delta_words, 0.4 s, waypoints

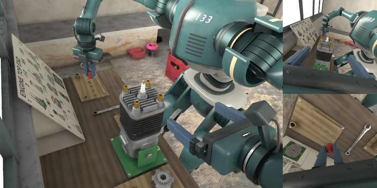R -184 523 765, 1 100 2, 95 0 -31, 18. L 131 293 298, -44 26 86, 89 0 46, 110. Base. Camera 1366, 4 63 78, 100 -6 0

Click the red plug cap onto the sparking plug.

R right 71 up 89 near 97 tipaway 0 close 6 L right 0 tipaway 0 B500500500
